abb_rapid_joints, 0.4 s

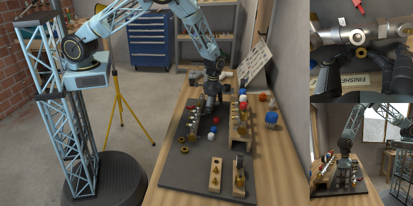R joints 27 56 24 101 -40 32 -32, 717 -98 42, 0 0 -100, 56 83 0, 31, tips 0 -28 176, 30 102 173, 0 26 178, -30 106 171. Torso joints 585. Base. Camera 303 -1137 733, 8 86 -51, 99 -13 -7
MoveAbsJ [26.7,55.8,24.4,101.2,-40.3,32.3,-32.3], vmax, fine, tool0;
g_MoveTo 30.8;
Set_thumb [0.0,-28.4,175.6];
Set_index [30.3,101.9,173.5];
Set_middle [0.0,25.7,177.6];
Set_ring [-30.3,106.3,171.4];
Set_torso [584.5];
Set_base [0.0,0.0,0.0];

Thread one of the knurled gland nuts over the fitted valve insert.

MoveAbsJ [31.4,50.8,30.7,103.1,-40.7,37.8,-41.5], vmax, fine, tool0;
g_MoveTo 15.9;
Set_thumb [0.0,-20.1,173.5];
Set_index [30.3,96.5,175.9];
Set_middle [0.0,13.7,174.4];
Set_ring [-30.3,108.5,170.3];
